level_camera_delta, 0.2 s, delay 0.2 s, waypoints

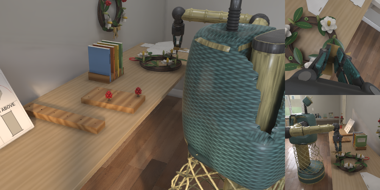R 253 507 1923, 8 93 37, 98 -1 -18, 21. Base. Camera 684, 1 43 90, 100 -2 0

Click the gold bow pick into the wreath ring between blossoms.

R500499511501505500479 B500500500
